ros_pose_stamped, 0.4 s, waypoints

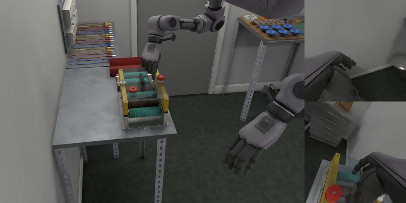R 301 -241 203, 0 -1 -100, 67 74 0, 31, tips 15 15 124, 23 78 125, 5 43 74, -11 40 66, -27 38 60. L 355 387 285, 0 0 -100, -100 0 0, 96, tips 15 12 123, 26 -105 124, 5 -106 125, -16 -106 122, -40 -102 103. Base. Camera 840 729 836, -39 -71 -58, -88 47 2
right_pose: {position: {x: 0.3015, y: -0.2408, z: 0.2030}, orientation: {x: 0.362, y: 0.932, z: -0.002, w: 0.002}}
right_gripper: {position: 0.0309}
right_thumb: {thumb_x: 0.0150, thumb_y: 0.0146, thumb_z: 0.1241}
right_index: {index_x: 0.0233, index_y: 0.0778, index_z: 0.1254}
right_middle: {middle_x: 0.0050, middle_y: 0.0432, middle_z: 0.0739}
right_ring: {ring_x: -0.0113, ring_y: 0.0398, ring_z: 0.0655}
right_little: {little_x: -0.0271, little_y: 0.0377, little_z: 0.0596}
left_pose: {position: {x: 0.3554, y: 0.3871, z: 0.2854}, orientation: {x: 0.707, y: -0.708, z: 0.000, w: 0.001}}
left_gripper: {position: 0.0960}
left_thumb: {thumb_x: 0.0150, thumb_y: 0.0120, thumb_z: 0.1231}
left_index: {index_x: 0.0259, index_y: -0.1054, index_z: 0.1244}
left_middle: {middle_x: 0.0050, middle_y: -0.1062, middle_z: 0.1253}
left_ring: {ring_x: -0.0161, ring_y: -0.1063, ring_z: 0.1217}
left_little: {little_x: -0.0397, little_y: -0.1020, little_z: 0.1032}
base: {forward: 0.0000, left: 0.0000, turn_left: 0.000}

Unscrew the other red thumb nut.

right_pose: {position: {x: 0.2642, y: -0.2485, z: 0.1774}, orientation: {x: 0.384, y: 0.923, z: -0.002, w: 0.000}}
right_gripper: {position: 0.0312}
right_thumb: {thumb_x: 0.0151, thumb_y: 0.0147, thumb_z: 0.1242}
right_index: {index_x: 0.0234, index_y: 0.0778, index_z: 0.1254}
right_middle: {middle_x: 0.0050, middle_y: 0.0432, middle_z: 0.0741}
right_ring: {ring_x: -0.0115, ring_y: 0.0397, ring_z: 0.0657}
right_little: {little_x: -0.0273, little_y: 0.0376, little_z: 0.0589}
left_pose: {position: {x: 0.3553, y: 0.3872, z: 0.2854}, orientation: {x: 0.707, y: -0.707, z: 0.000, w: 0.000}}
base: {forward: 0.0001, left: -0.0002, turn_left: 0.000}
